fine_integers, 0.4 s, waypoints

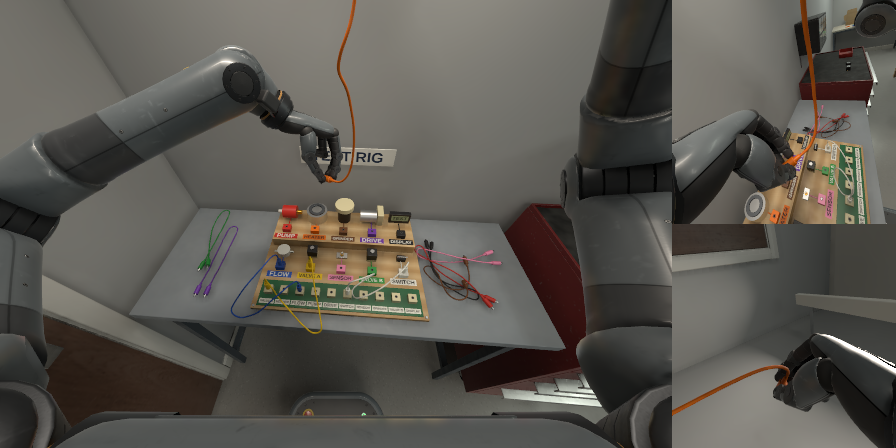R 526 -24 772, 73 53 -43, 1 62 78, 4, tips 17 38 124, 25 59 125, 6 57 124, -14 43 57. L 520 19 357, -28 -20 -94, -59 81 1, 6, tips 17 -33 124, 24 -57 124, 6 -55 124, -14 -43 56. Base. Head 0 49. Camera 128 0 641, 66 0 -75, 0 -100 0
52629,-2378,77154,4602,21362,10232,387,1672,3756,12362,2453,5870,12518,560,5715,12447,-1353,4256,5654,52027,1863,35707,8649,-26665,1446,639,1660,-3280,12369,2436,-5659,12441,560,-5478,12387,-1357,-4295,5628,0,0,0,-1,8485

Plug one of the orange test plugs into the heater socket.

52649,-2427,77131,4610,21362,10245,0,1853,5249,11853,2356,4983,12188,560,4936,12059,-1342,4259,5646,52045,1831,35712,8641,-26687,1454,800,1659,-3181,12369,2436,-5759,12441,560,-5608,12391,-1347,-4299,5621,4,0,1,-4,8483
